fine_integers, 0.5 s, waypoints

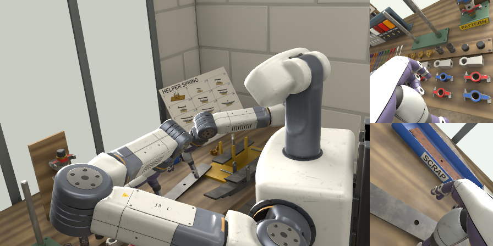R 512 -410 866, -1 0 -100, 97 -25 -1, 96, tips 15 -12 123, 23 106 124, 6 104 126, -10 40 66, -21 39 59. L 451 -1 1001, -1 0 -100, -97 -25 1, 52, tips 15 -1 124, 15 -92 125, 6 -43 74, -10 -40 66, -21 -39 60. Base. Camera -39 787 1598, 37 -85 -38, -93 -37 -9
51176,-40959,86593,-24801,-19198,53,9600,1537,-1203,12309,2347,10591,12424,641,10438,12563,-985,4014,6562,-2108,3864,5944,45101,-104,100143,24820,-19206,-65,5167,1532,-128,12431,1533,-9249,12510,623,-4342,7387,-993,-3989,6585,-2146,-3929,5960,0,0,0

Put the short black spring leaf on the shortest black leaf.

51194,-40996,85164,-24803,-19199,52,7289,1523,450,12425,2339,8993,12559,644,8985,12558,-991,4011,6571,-2080,3868,5951,45103,-105,100143,24820,-19207,-66,5181,1527,-127,12427,1524,-9282,12521,625,-4307,7364,-1002,-4041,6491,-2123,-3932,5968,1,4,-2
